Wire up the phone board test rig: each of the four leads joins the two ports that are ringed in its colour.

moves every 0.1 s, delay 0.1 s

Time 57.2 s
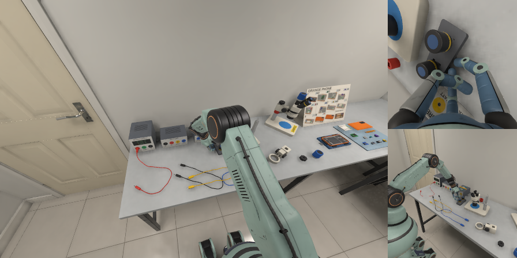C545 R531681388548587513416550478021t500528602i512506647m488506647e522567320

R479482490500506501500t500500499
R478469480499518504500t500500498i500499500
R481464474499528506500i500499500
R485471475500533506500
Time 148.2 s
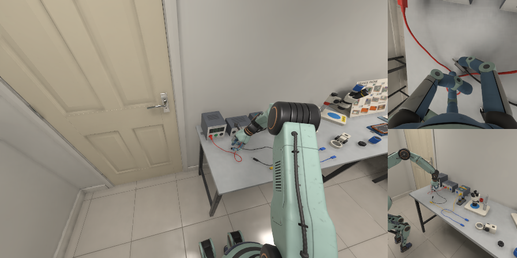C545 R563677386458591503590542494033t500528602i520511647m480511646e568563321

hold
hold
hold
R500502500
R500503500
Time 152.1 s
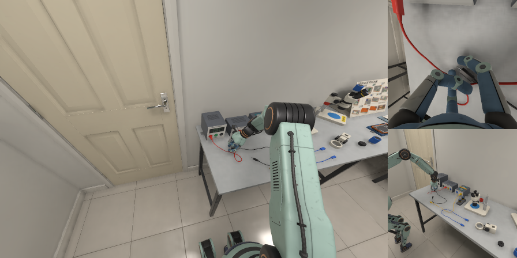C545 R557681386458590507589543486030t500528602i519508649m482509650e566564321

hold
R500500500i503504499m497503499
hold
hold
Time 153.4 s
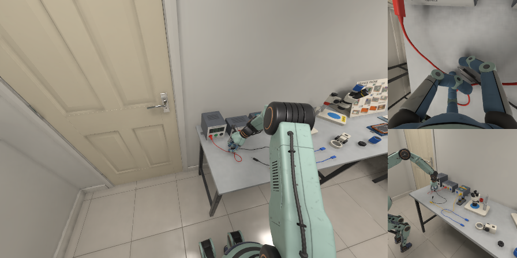C545 R557680386458590507589543485033t500528602i520512647m480512646e566563321

R512490497
R516494497
R518498497
R516500497
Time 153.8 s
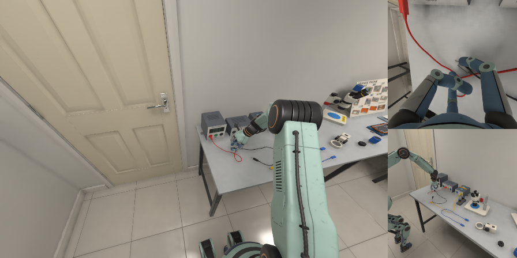C545 R561676385458590507589543485033t500528602i520512647m480512646e568560319

R511501497
R506501498
R502500500
hold
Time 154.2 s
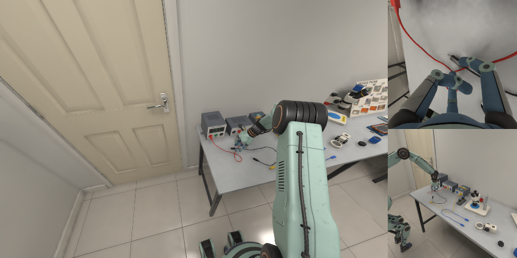C545 R567676384458590507589543485033t500528602i520512647m480512646e570561319

R500500500
Ri496498501m504498501
hold
Ri496498501m504498501
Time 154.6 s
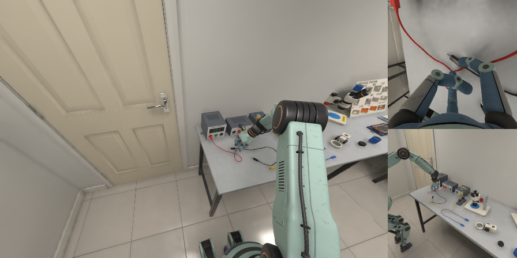C545 R567676384458590507589543485031t500528603i518511647m482511647e570561319

Ri495497499m505497500
Ri495497499m505497499
hold
hold
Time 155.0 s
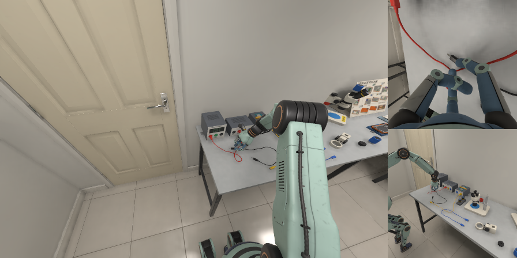C545 R567676384458590507589543485023t500528602i513508647m487508647e570561319

hold
hold
hold
Ri504502500m496502500
hold
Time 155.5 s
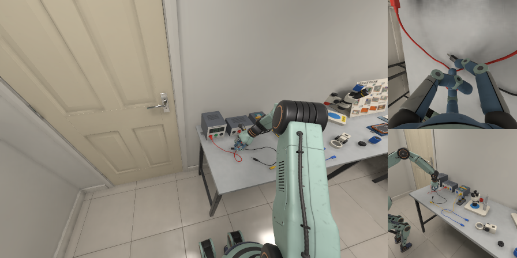C545 R567676384458590507589543485021t500528602i512507647m488507647e570561319

Rt500500499
Rt500500498i504502500m495503500
Ri504502500m495503500
Rt500499498i504502500m496502500
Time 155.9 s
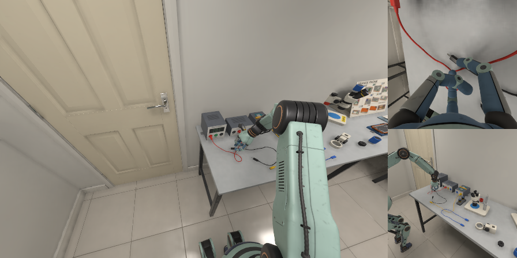C545 R567676384458590507589543485028t500528601i516509647m483510646e570561319

Rt500499498
Rt500500499
hold
Rt500501501
Rt500501502
hold
Rt500500502
R498501501500498499500
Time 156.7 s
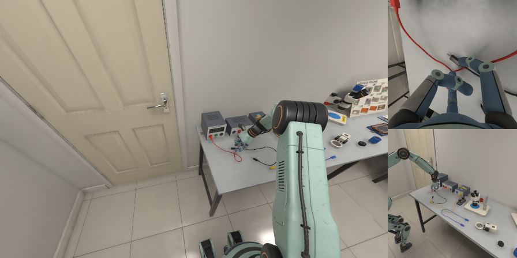C545 R567676384458590507589543485033t500528601i519511647m480511647e570561319

R496502502500496499500
R495502502499495500500
R495502502500495500500
R495502502500495500500
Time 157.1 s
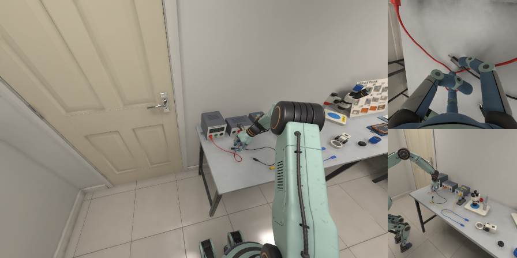C545 R566677385458591505590542489033t500528602i519511647m480511647e570562320

R494501503500495500500
R495502503500496500500
R497503501500498500500
R499503500500499500500
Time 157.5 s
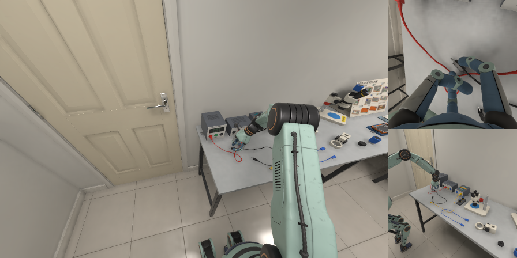C545 R563678386458591502591542496033t500528602i519511647m480511647e569564321

R500504500
R500504500
R500504500
R500504500
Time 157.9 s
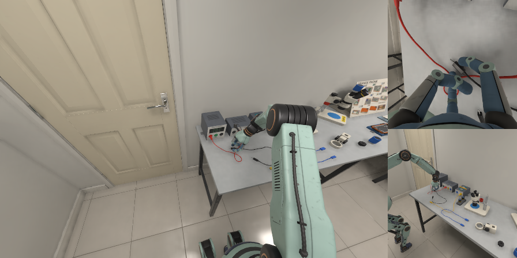C545 R563679386458591501591542497033t500528602i519511647m480511647e569566322

R500504500
R500504500
R500504500
R500504500
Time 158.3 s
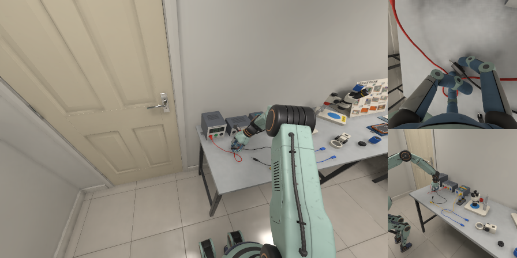C545 R563681386458591501591542497033t500528602i519511647m480511647e569567322

R500503500
R500500500i501501500
Ri502502501m500501501
hold
Ri501501500
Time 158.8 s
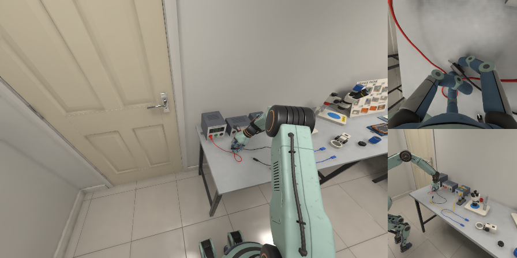C545 R563682386458591501591542497033t500528602i520511647m480511647e569567322

Rm500501500
Ri501501500
Ri496498501
Rm504498501
hold
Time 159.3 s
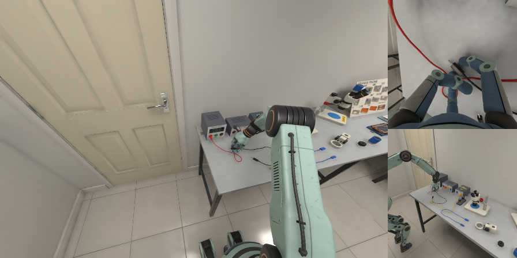C545 R563682386458591501591542497033t500528602i520511647m480511647e569567322

Ri496498500
Ri496498500
Ri495498500
Ri495497499
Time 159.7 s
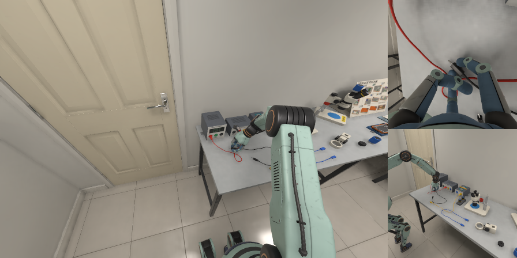C545 R563682386458591501591542497027t500528602i516509647m484509648e569567322

Ri494496498
Ri493496498
Ri493496497
Ri493496497
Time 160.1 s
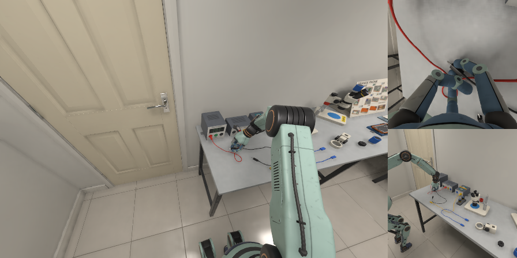C545 R563682386458591501591542497022t500528602i510505647m484509648e569567322

Ri491496495
Ri490498495
Rt500500499i490499495
Rt500500498i490501495
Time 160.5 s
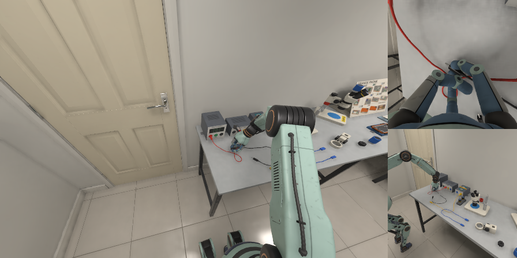C545 R563682386458591501591542497019t500528602i505501644m482509648e569567322

Ri490502495
R500500500
R499499500
R495499500500502500500
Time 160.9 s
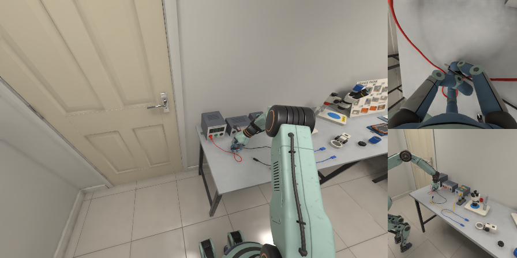C545 R563681386458591501591542497019t500528601i504502644m481509648e569567322

R491500500500505500500
R489500500500506500500
R489500501500505500500
R489500501500505500500
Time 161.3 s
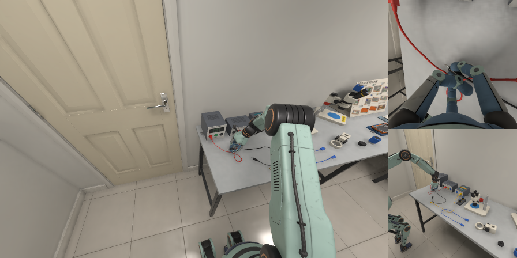C545 R560681386458591504590542491021t500528600i502503643m479510649e567565322

R490500501500505500500
hold
hold
Ri502499502
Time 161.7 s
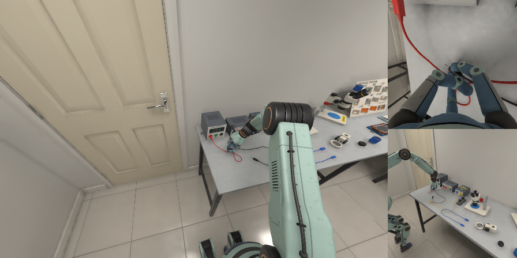C545 R556681386459591506590542486021t500528600i502503643m479510649e565564321

Ri504498502m505499499
Rt500499499i504497502m504500499
R499500500
Rt500499499i499499499
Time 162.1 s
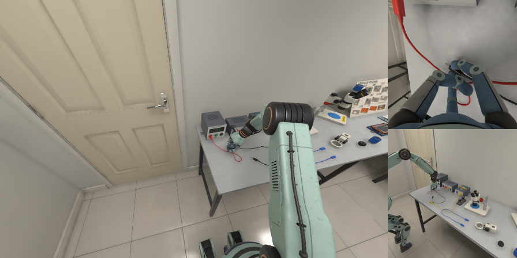C545 R556681386459591506590542486021t500528600i506501645m481510649e565564321

Rt500500498i497501498
Rt500500499m501500500
Ri504502500m497502499
Rt500500501m496502499
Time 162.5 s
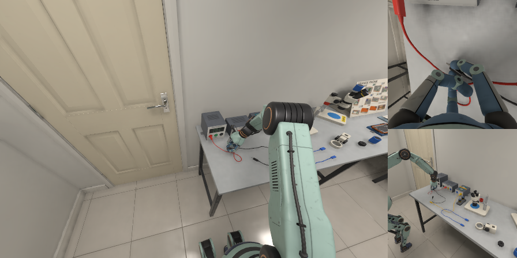C545 R556681386459591506590542486020t500527598i506501645m482511648e565563321

Rt500500502i505500500m496502499
Rt500501502i504503500m500499499
Ri504505501m502498499
Rt500500498i504506502m503498499
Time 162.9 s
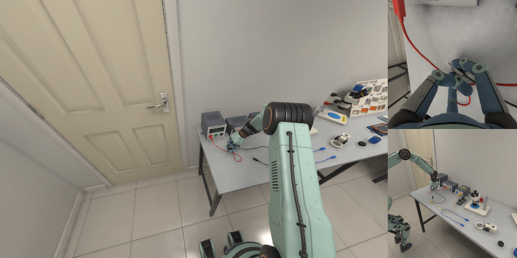C545 R556681386459591506590542486026t500527600i510502644m479512647e565563321

Rt500499499i505505502
Rt500499499
Rt500499499m501500500
Rt500500499i501501500
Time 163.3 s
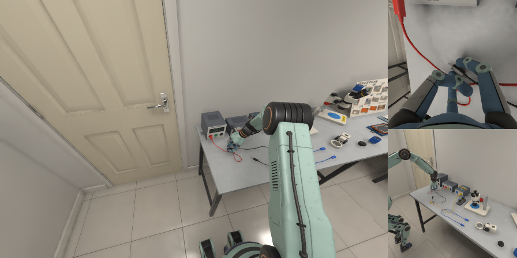C545 R556681386459591506590542486028t500527599i515508646m481510647e565563321

hold
Rt500501501
Rt500501502
R501499500
R501494500t500500502
R503490500501500501500t500500502
R509489499t500500502
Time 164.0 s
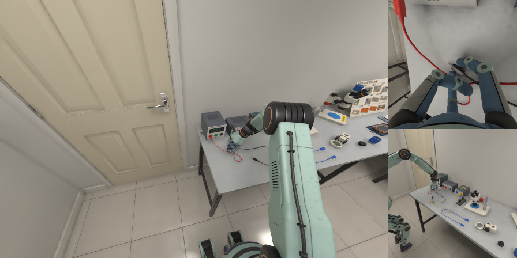C545 R556680386459591506590542486029t500528600i516509646m482511647e565563321

R515491497
R519495497
R519498497
R517500497
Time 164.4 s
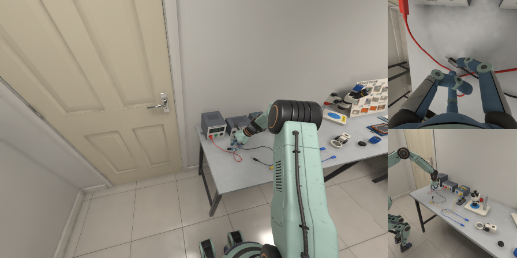C545 R562676386458590507589543486029t500528602i516509646m482511647e568561319

R512501498
hold
hold
R500500500
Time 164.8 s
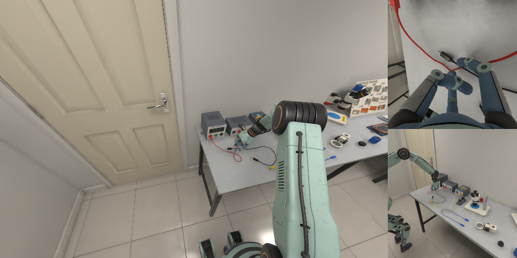C545 R567676385458590507589543486029t500528602i516509646m482511647e570561319

hold
Ri496498500m504498500
hold
Ri496498500
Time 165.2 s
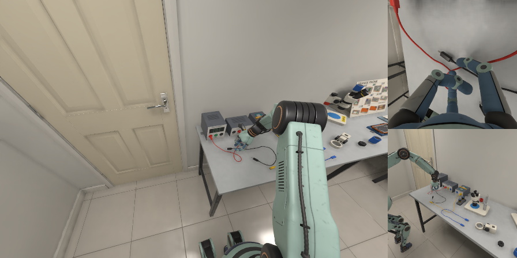C545 R567676385458590507589543486027t500528602i515508647m483510647e570561319

Rm504497500
Rm503498500
hold
hold
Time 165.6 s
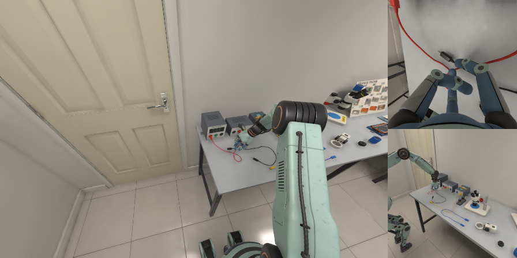C545 R567676385458590507589543486022t500528602i512507646m487507647e570561319

hold
hold
Rt500500499
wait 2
Rt500499498
hold
R502500500 B500501500
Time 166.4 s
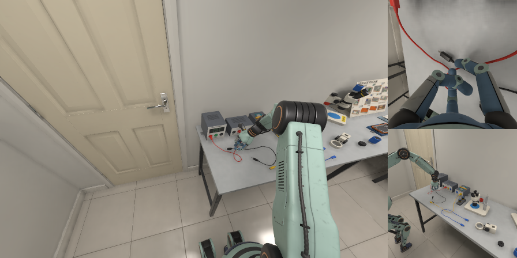C545 R567676385458590507589543486021t500528600i512507646m488507647e570561319

R504500501t500500499 B500503500
R506500502 B500506500
R507500502 B500508500
R508500502t500500501 B500510500
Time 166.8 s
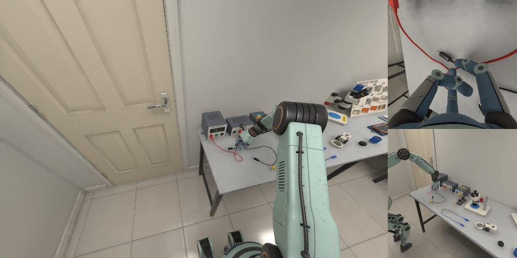C545 R569677385458590507589543486021t500527599i512507646m488507647e572562319

R510500503t500501502 B499511501
R512500503t500500501 B499512501
R514500503t500500498 B500514500
R514500503t500499499 B500515500
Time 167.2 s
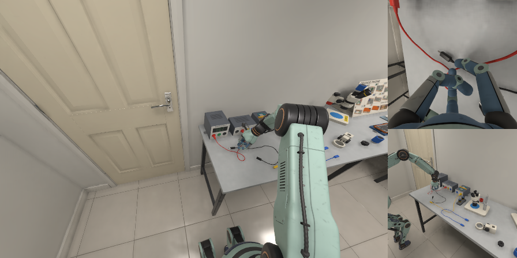C545 R574676387458590507589543486021t500528600i512507646m488507647e574564320

R514500504t500499498 B500515501
R516499504 B499515501
R516500503 B499516500
R516500503t500500501 B500516500
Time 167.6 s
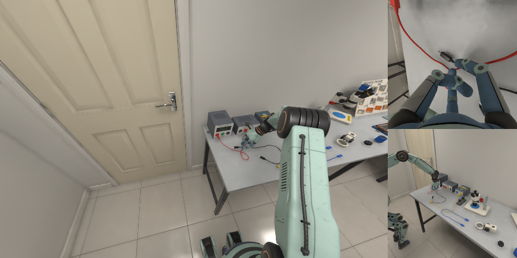C545 R580676388458590507589543486020t500527598i512507646m488507647e577567320

R514500504t500501501 B500515501
R514501504500501500500t500501502 B500514501
R514500503t500501502 B500513500
R511500502t500500501 B499512500
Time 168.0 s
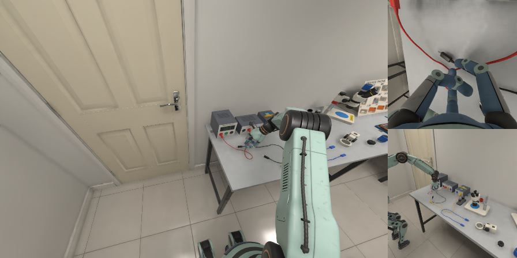C545 R587676389458590507589543485021t500528600i512507646m488507647e581571320

R509500503t500499498 B499510500
R509500502t500499499 B500509500
R508500502t500499498 B500507500
R505500502t500500499 B500505501
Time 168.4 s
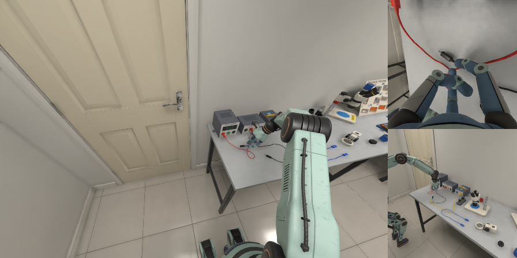C545 R591676391458590507589543485020t500527599i512507646m488507647e583573320

hold
Rt500500501
R500501500t500500501
Rt500501502
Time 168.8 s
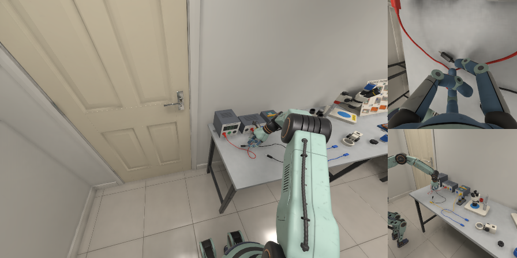C545 R592676391458590507589543485020t500527598i512507646m488507647e584574320

Rt500501502
hold
Rt500499498
Rt500499499
Rt500499498
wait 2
R499500500500499500500
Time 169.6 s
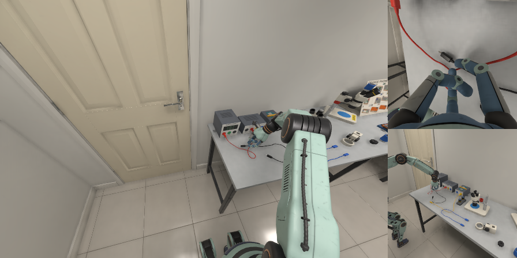C545 R592676391458590507589543485020t500527598i512507646m488507647e584574320

R497501500500497500500t500501501
R495502500500495500500t500501502
R495502500500494500500t500501502
R495502501500494500500
